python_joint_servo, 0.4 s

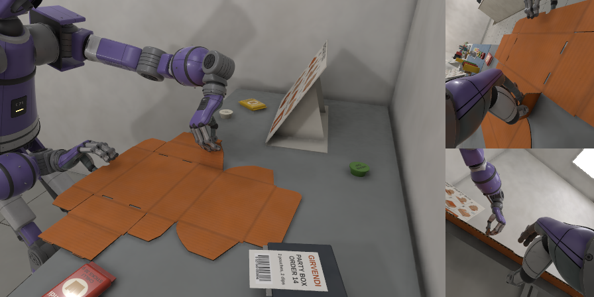R joints 62 37 -99 121 -78 -87 99, 419 -27 856, 91 14 -40, 39 6 92, 68, tips 15 5 124, 21 88 125, 4 88 125, -13 88 122. L joints 104 20 -52 48 86 -83 -94, 673 111 912, 36 1 -93, 30 95 13, 0, tips 20 -39 122, 23 -54 124, 5 -48 124, -12 -49 122. Torso joints 375. Base. Camera 1052 -598 1336, -39 79 -47, 90 44 0
right.servo_j([1.076, 0.639, -1.728, 2.114, -1.366, -1.527, 1.728])
right.gripper.move(0.068)
right.move_thumb(0.015, 0.005, 0.124)
right.move_index(0.021, 0.088, 0.125)
right.move_middle(0.004, 0.088, 0.125)
right.move_ring(-0.013, 0.088, 0.122)
left.servo_j([1.815, 0.342, -0.911, 0.839, 1.500, -1.451, -1.649])
left.gripper.move(0.000)
left.move_thumb(0.020, -0.039, 0.122)
left.move_index(0.023, -0.054, 0.124)
left.move_middle(0.005, -0.048, 0.124)
left.move_ring(-0.012, -0.049, 0.122)
torso.move(0.375)
base.move(0.000, 0.000, 0.000)

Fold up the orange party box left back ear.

right.servo_j([1.052, 0.628, -1.686, 2.329, -1.212, -1.591, 1.490])
right.move_thumb(0.015, 0.006, 0.124)
right.move_middle(0.004, 0.089, 0.125)
left.servo_j([1.816, 0.335, -0.915, 0.817, 1.495, -1.451, -1.661])
left.move_thumb(0.012, -0.070, 0.104)
left.move_index(0.020, -0.035, 0.113)
left.move_middle(0.005, -0.037, 0.117)
